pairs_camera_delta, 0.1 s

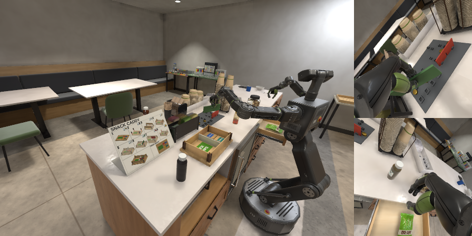R 1016 -225 1589, -4 90 43, -53 -38 76, 21, tips 15 29 124, 24 65 125, 7 65 125, -10 41 66, -21 40 59. L 355 -116 1414, -9 86 51, 39 50 -78, 1, tips 15 -38 124, 23 -54 126, 6 -55 125, -10 -42 56, -22 -42 51. Base. Camera 888, 4 -90 -43

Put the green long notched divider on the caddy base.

R: position x=+0 y=+0 z=+0 grip=+1 thumb thumb_x=+0 thumb_y=+0 thumb_z=+0 index index_x=+0 index_y=+0 index_z=+0 ring ring_x=+0 ring_y=+0 ring_z=+0 little little_x=+0 little_y=+0 little_z=+0 | L: position x=+20 y=+7 z=-45 rotation rx=-0.5 ry=+8.8 rz=+3.6 grip=-1 thumb thumb_x=+2 thumb_y=-16 thumb_z=-6 index index_x=-2 index_y=+10 index_z=-4 middle middle_x=+0 middle_y=+8 middle_z=-3 ring ring_x=+0 ring_y=+1 ring_z=+0 little little_x=+1 little_y=+1 little_z=+0 | base forward=+0 left=+0 turn_left=+0.0
